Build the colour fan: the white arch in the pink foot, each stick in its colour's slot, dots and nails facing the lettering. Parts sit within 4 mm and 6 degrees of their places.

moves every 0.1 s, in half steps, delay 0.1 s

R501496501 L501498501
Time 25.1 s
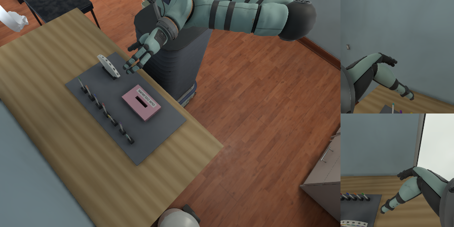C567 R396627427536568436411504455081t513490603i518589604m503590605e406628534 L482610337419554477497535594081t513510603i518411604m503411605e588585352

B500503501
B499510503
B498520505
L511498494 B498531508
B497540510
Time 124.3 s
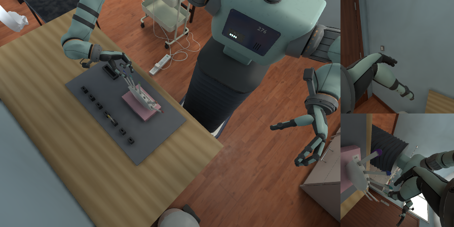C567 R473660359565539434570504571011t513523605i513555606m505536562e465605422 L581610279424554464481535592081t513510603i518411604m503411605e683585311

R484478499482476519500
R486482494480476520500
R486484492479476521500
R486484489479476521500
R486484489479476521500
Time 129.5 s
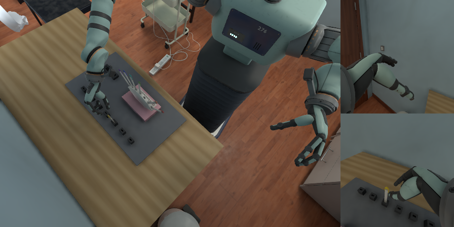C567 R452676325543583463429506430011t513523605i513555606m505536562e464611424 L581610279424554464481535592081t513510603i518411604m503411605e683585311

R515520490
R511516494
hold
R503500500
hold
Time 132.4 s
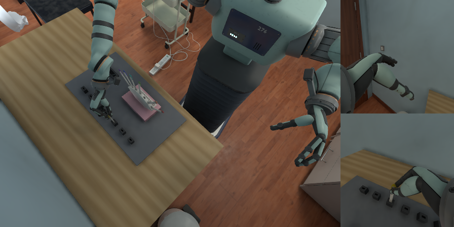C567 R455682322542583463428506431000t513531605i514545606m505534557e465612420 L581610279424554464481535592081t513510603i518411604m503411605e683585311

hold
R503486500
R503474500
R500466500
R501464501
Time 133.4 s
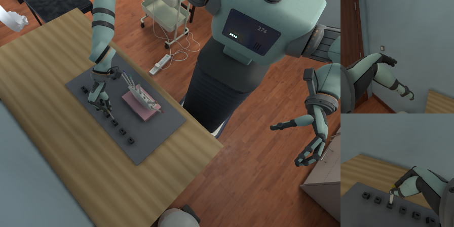C567 R456670323537584460421506439000t513530606i514544606m505534557e465605423 L581610279424554464481535592081t513510603i518411604m503411605e683585311

R518478507503536506500
R520480508503538506500
R520482508501538507500
R520482508501538507500
R521482510501538504500
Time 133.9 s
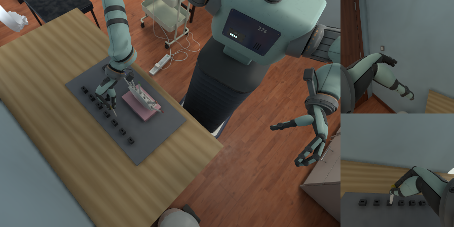C567 R460665325517586452405502470000t513530606i514544606m505534557e466603423 L581610279424554464481535592081t513510603i518411604m503411605e683585311

R523484508501536504500
R523484508503536506500e507484453
R523484508503538506500e509482448
R523484508501538507500e509484448
R526488508501538507500e512486442
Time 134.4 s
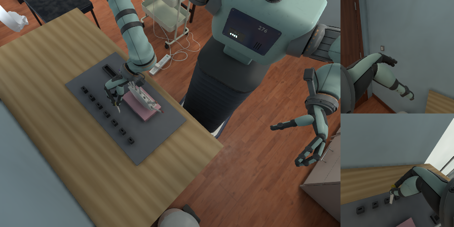C567 R465661327495587450400498505000t513530606i514544606m505534557e467599414 L581610279424554464481535592081t513510603i518411604m503411605e682585311

R526488508503538506500e522476438
R524488507503538506500e529464433
R524486507501536507500e538458430
R524486507501536507500e542454435
R524486507501538507500e546462433
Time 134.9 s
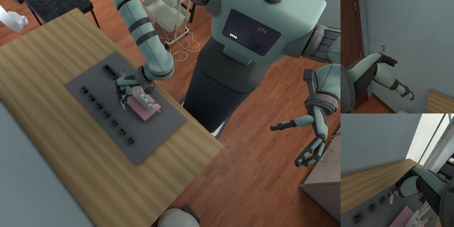C567 R471658328473586456408492539000t513530606i514544606m505534557e474591398 L581610278424554464481535592081t513510603i518411604m503411605e683585311

R524488507501538507500e546474436
R524488507500538506500e542486443
R524490507500538506500
R521490507500536506500
R521490507499536507500
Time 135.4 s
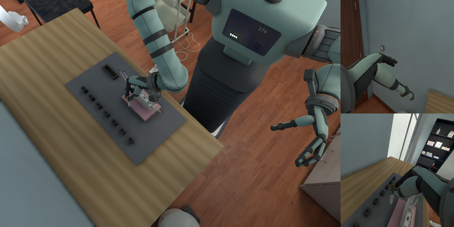C567 R477656330454584469429486569000t513530606i514544606m505534557e485584383 L581611278424554464481535592081t513510603i518411604m503411605e683585311

R523490505499538507500
R523492505499538507500
R523492505500536508500
R521492507499536507500
R521494507497536509500e535502470
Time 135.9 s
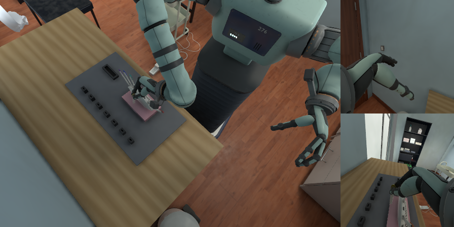C567 R483654332441579487458483589000t513530606i514544606m505534557e494585373 L581611278424554464481535592081t513510603i518411604m503411605e683585311

R518494507497536509500
R520492505497536509500
R520492505497536509500
R518496507497536509500
R516496507497536509500
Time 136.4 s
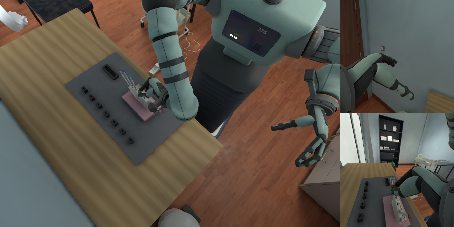C567 R488653334433574507493484598000t513530606i514544606m505534557e502586366 L581611278424554464481535592081t513510603i518411604m503411605e683586311

R516496507497536509500
R518498507496536507500
R517498505496536507500
R514498508496536510500
R514498508496536510500e520508486
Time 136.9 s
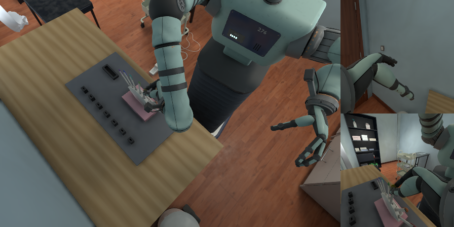C567 R493652335434569528528488595000t513530606i514545606m505534557e507590362 L581611278424554464481535592081t513510603i518411604m503411605e683586311

R513500507496536510500e520508488
R513500507494536509500
R511502508494534509500
R507500507496530507500
R507500507497526506500
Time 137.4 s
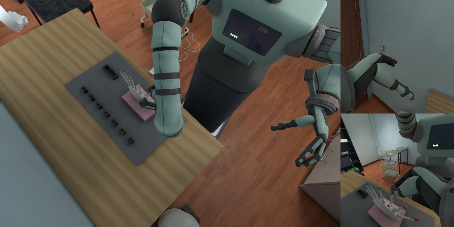C567 R497653337440565547559496581000t513530606i514545606m505534557e509593360 L581611278424554464481535592081t513510603i518411604m503411605e683585311

R507502507497520506500e499508499
R507504510499514504500
R507504513497508503500
R504502510499504501500
hold
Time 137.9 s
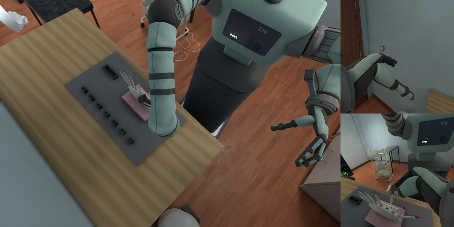C567 R499654339445564554570500572000t513530606i514545606m505534557e506594361 L581611278424554464481535592081t513510603i518411604m503411605e683585311

hold
hold
hold
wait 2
R497500509
hold
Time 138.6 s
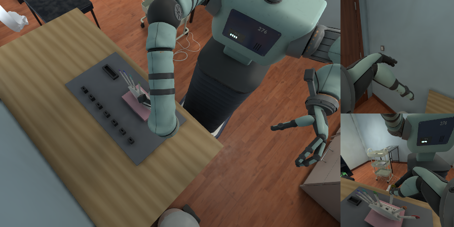C567 R499654339445564554570500572000t513530606i514545606m505534557e506594361 L581611278424554464481535592081t513510603i518411604m503411605e683585311

hold
hold
R487506502499500501500
R476514502499500504500
R480520503
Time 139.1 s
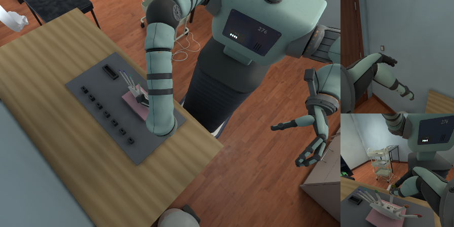C567 R497655339445564554570501571000t513530606i514545606m505534557e505595361 L581611278424554464481535592081t513510603i518411604m503411605e683585311

R490520504500500503500
R496518507
R497516509499500501500
R496516510
R496520510
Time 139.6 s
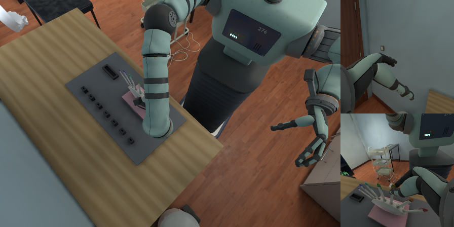C567 R494661339443562554570502571000t513530606i514545606m505534557e503600361 L581611278424554464481535592081t513510603i518411604m503411605e683585311

R494520509
R496516507
R497510506
hold
hold
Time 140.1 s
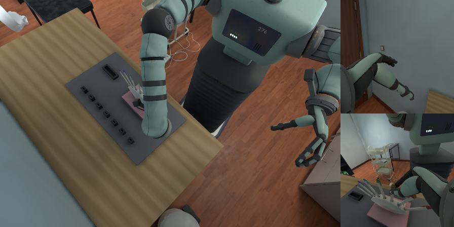C567 R493665340443562554570502571000t513530606i514544606m505534557e501603361 L581611278424554464481535592081t513510603i518411604m503411605e683585311

R499500504
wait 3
Rt500506498i500496499m500499500
Rt500502500i500499500m500499500
Rt500499500i500501500m500501500
Rt500499500i500501500m500501500
Rt500498499i500502500
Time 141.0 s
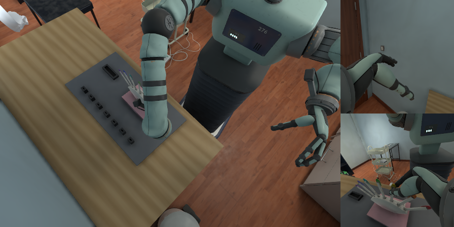C567 R493666340443562554570502571000t513529606i514545606m505534557e501604361 L581611278424554464481535592081t513510603i518411604m503411605e682585311

Rt500498499i499504500
Rt500496499i498511501m500500501
Rt500492499i499513499m500501503
Rt500494499i499513499m500501504
Rt500498499i500507498
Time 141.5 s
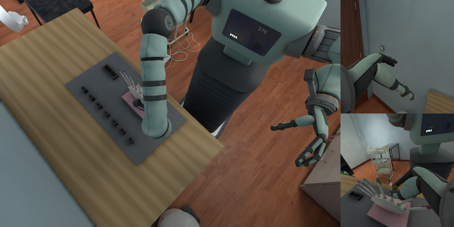C567 R493666340443562554570502571006t513524605i513550607m505535558e501604361 L581611278424554464481535592081t513510603i518411604m503411605e683585311

Rt500501500i500503500
Rm500501501
Ri500499500m500501501
Rt500501500
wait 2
R507482496t500497500i500503500
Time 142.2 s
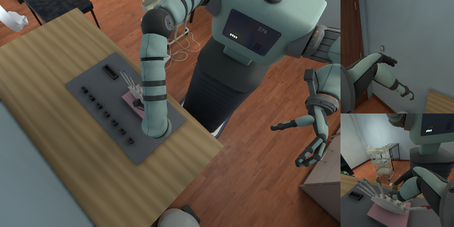C567 R493666340443562554570502571011t513523605i513556605m505536562e501604361 L581611278424554464481535592081t513510603i518411604m503411605e683585311

R514464489t500492500i500509500
R521444484t500486500i500514500
R522426483t500483500i500517500
R517416489t500481500i500518500
R508420497t500483500i500518499
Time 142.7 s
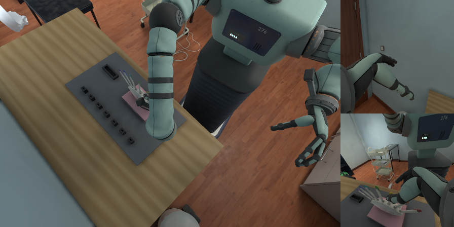C567 R497655336443563554570502571029t513511605i513569606m505536562e508596359 L581611278424554464481535592081t513510603i518411604m503411605e683585311

R501438504t500484498i500514498
R497458511t500490498i500509498
R496480510i500504499
R499494507
hold
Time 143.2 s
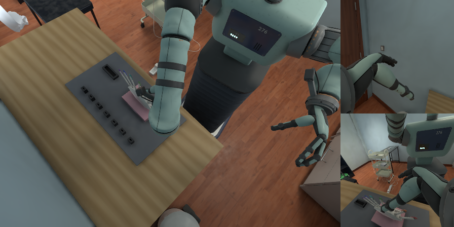C567 R498640336444563554570502571060t513491603i513589604m505536562e517584359 L581610278424554464481535592081t513510603i518411604m503411605e682585311

hold
hold
hold
hold
hold
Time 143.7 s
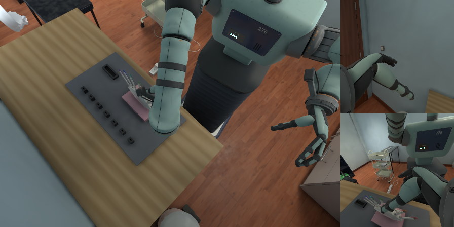C567 R498640336443562554570502571061t513490603i513589604m505536562e518584359 L581611278424554464481535592081t513510603i518411604m503411605e683585311

hold
hold
hold
hold
hold
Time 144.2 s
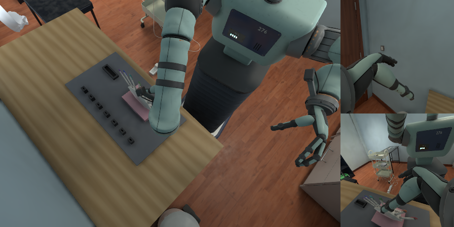C567 R498640336443562554570502571061t513490603i513589604m505536562e518584359 L581611278424554464481535592081t513510603i518411604m503411605e683585311

done
